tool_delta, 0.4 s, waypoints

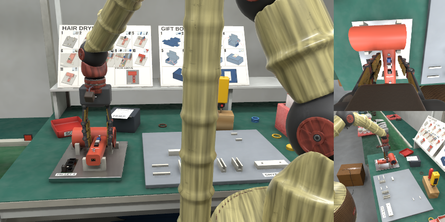R -218 394 881, -1 100 0, 100 1 5, 54. Base. Camera 475, 0 32 95, 100 -1 0

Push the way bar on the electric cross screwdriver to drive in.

R502502462500500499518 B500500500
